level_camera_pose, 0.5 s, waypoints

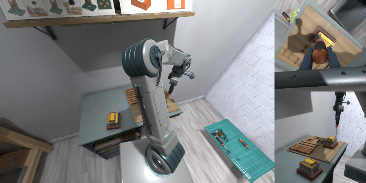R 254 479 482, 0 100 1, -49 1 -87, 31. Base. Camera 749, 0 73 68, 100 0 0
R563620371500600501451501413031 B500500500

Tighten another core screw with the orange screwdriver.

R563621371501600500401501486021
